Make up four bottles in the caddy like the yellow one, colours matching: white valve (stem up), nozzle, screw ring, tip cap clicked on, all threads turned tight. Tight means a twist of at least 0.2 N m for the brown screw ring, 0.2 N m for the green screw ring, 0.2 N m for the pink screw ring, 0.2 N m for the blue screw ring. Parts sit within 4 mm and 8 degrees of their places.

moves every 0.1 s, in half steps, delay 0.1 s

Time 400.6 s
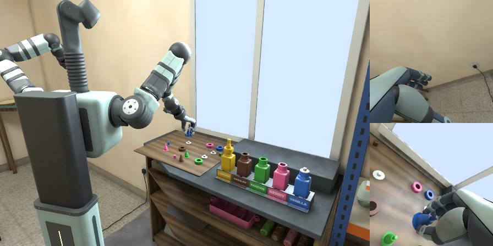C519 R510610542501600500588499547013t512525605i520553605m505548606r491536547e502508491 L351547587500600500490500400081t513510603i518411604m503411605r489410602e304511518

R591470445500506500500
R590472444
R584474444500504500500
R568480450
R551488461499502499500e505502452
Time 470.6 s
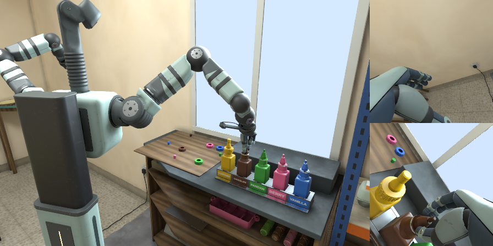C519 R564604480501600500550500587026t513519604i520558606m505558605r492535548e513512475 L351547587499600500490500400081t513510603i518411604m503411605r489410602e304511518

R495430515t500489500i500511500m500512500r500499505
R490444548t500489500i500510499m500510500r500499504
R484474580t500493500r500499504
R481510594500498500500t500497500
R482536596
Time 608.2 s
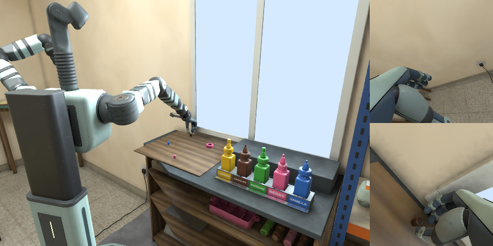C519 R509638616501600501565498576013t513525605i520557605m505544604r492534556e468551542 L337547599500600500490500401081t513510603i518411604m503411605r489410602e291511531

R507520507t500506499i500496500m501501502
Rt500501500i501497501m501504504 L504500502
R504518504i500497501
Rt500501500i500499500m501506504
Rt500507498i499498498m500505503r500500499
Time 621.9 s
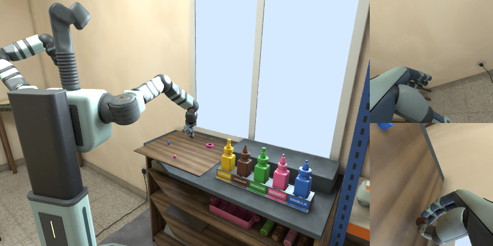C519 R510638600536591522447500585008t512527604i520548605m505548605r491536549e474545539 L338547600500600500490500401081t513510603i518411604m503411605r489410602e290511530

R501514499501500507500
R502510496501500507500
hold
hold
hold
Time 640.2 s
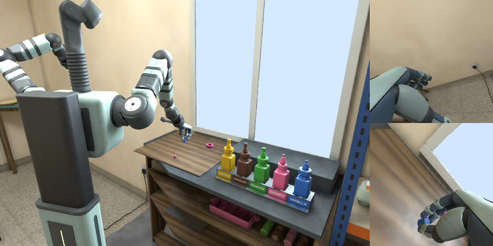C519 R504627562501600500571499570008t512528605i520547606m505549605r492535550e482513516 L352547588500600500490500401081t513510603i518411604m503411605r489410602e305511518

R585470430500508500500
R583470431500508500500
R583468431500510500500
R582468430499510501500
R580468431500508500500
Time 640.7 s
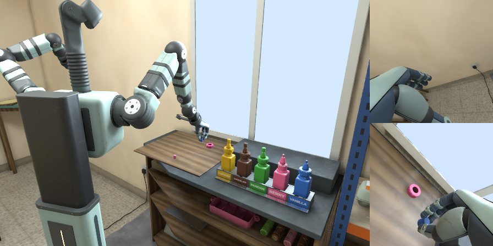C519 R527619543501600500577499563008t512528605i520547606m505549605r492535550e496506498 L353547588500600500490500401081t513510603i518411604m503411605r489410602e305511519

R582470432499508499500
R583468431499510499500
R583468431500510500500t502506499
R583468431500508500500
R582470430500508500500e505494468
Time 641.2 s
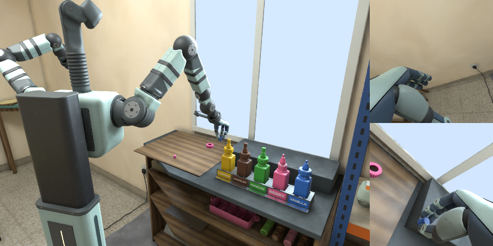C519 R549610525501600499583500556008t512528605i520547606m505549605r492535550e504503479 L353547588500600500490500401081t513510603i518411604m503411605r489410602e305511519

R582468430500510500500e492494500
R582466432500510500500e494500517
R580466434500508500500e502506517
R580468431500508497500e516512496
R579472427501510499500e523516484
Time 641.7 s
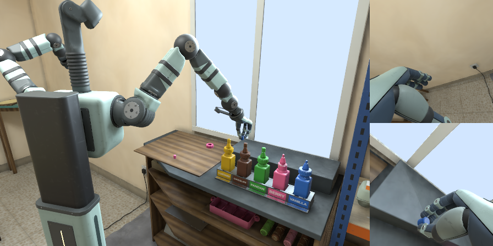C519 R572602507501600499587500550008t512528605i520547606m505549605r492535550e504503479 L353547588500600500490500401081t513510603i518411604m503411605r489410602e305511519

R574474421500510500500t502506498e528520483
R570476416500510500500e529520476
R564480413500510500500e532524476
R557486406500508500500e534528472
R550490401499508499500e534532472
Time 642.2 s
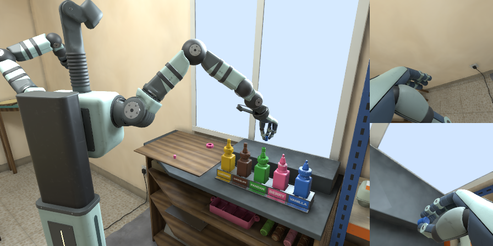C519 R591596485501600499591500541007t512528605i520548606m505549605r492535550e512509473 L353547588500600500490500401081t513510603i518411604m503411605r489410602e305511519

R545494398501510499500e534534469
R541496397501510499500e534538466
R537498395500508500500e534542460
R535498397500508500500e533546453
R530500412499510499500e529544457
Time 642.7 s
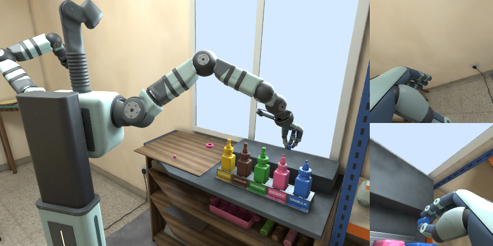C519 R603595457501600499594500534007t512528605i520548606m505549605r492535550e522520462 L353547588500600500490500401081t513510603i518411604m503411605r489410602e305511519

R522500430499510499500e524542470
R516496450501510499500e515532475
R511496465501508499500e509522481
R504498480
R499498493499502499500
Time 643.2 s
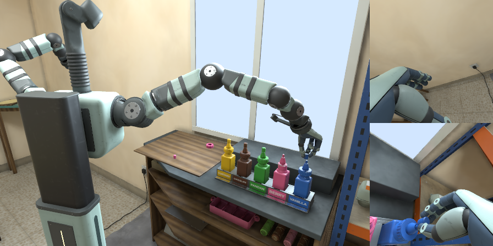C519 R609595442501600500596499527007t512528605i520548606m505549605r492535550e525527456 L353547588500600500490500401081t513510603i518411604m503411605r489410602e306511519

hold
hold
hold
hold
R496498496
R494496497
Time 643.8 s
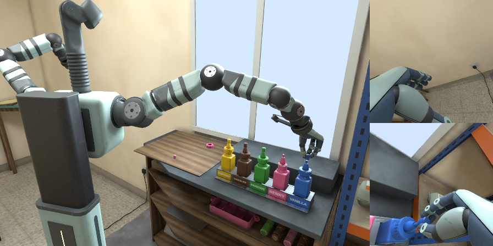C519 R609595442502600499597499526007t512528605i520548606m505549605r492535550e525527456 L353547588499600500490500401081t513510603i518411604m503411605r489410602e306511519

hold
hold
hold
hold
R499502499501500501500
R499506499
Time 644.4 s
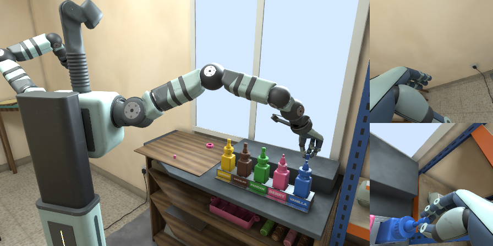C519 R609595442502600499597499526007t512528605i520548606m505549605r492535550e525527456 L353547588499600500490500401081t513510603i518411604m503411605r489410602e306511519

R497510500
R497512500
R497512500
R499512499
hold
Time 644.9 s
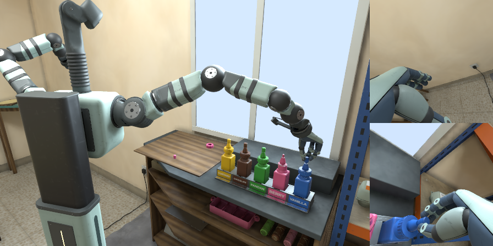C519 R609598442501600500597499526007t512528604i520548606m505549605r492535550e526528456 L353547588499600500490500401081t513510603i518411604m503411605r489410602e306511519

hold
R496498498
hold
hold
Rt500505499i499497499r500500499
R499498499500502500500t500502500i500499500m500499500r500500499
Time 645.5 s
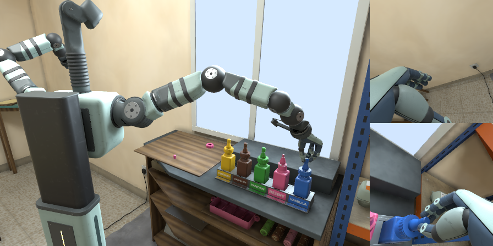C519 R609599442501600500597499526007t512528604i520548606m505549605r492535550e526528456 L353547588500600500490500401081t513510603i518411604m503411605r489410602e306511519

R499498499500504500500t500499500i500501500m500501500r500500501
R497498500500504500500r500500501
R497498500500504500500t501499500i500501500m500501500
Rt501499500i500501500m500501500
R498496510500494500500t500497500i500503500m500504500
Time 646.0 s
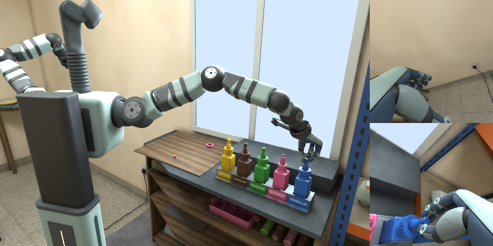C519 R609599442501600500597499523011t512527605i521549606m505550605r492535550e526528457 L353547588499600500490500401081t513510603i518411604m503411605r489410602e306511519

R498496527500486500500t500494499i499508499m500507500r500500501
R497498552500482500500t500491499i499511499m500510500r500499503
R496498578500482500500t500490500i500512500m500511501r500499504
R495498597500482500500t500489500i500512500m500512500
R494498609500482500500t500489500i500511500m500511500r500500502
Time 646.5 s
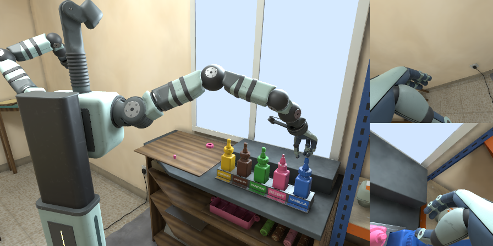C519 R608599456500600500593500536033t512516604i520562606m505563605r492534554e525527464 L353547587499600500490500401081t513510603i518411604m503411605r489410602e306511519

R487502610501484499500t500491500i500509500m500508500
R479504610501484499500t500495500i500505500m500504500
R468510606500482500500
R459514603500482500500
R448518597500482500500
